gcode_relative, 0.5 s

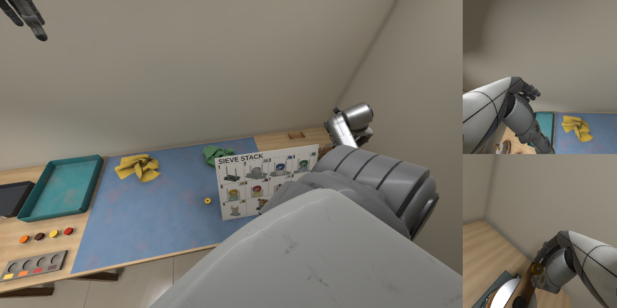R 122 -818 184, -1 0 -100, -42 -91 0, 25, tips 15 30 134, 25 71 135, 6 72 135, -12 67 131. L 691 -61 670, 0 0 -100, -100 0 0, 104, tips 9 10 133, 25 -112 135, 7 -113 135, -11 -113 131. Base. Head -43 52. Camera 110 -56 783, 45 -43 -79, -69 -73 0

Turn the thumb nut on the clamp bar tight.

T1 G91 G1 X0.7 Y0.4 Z-0.3 A0.2 B-0.2 C54.3 S21.8
T1 M100 (thumb) -0.4 0.8 0.0
T1 M100 (index) -0.1 -0.8 0.1
T1 M100 (middle) 0.5 -1.5 0.2
T2 G91 G1 X0.0 Y-0.3 Z-0.1
M100 (base) 0.0 0.1 0.1
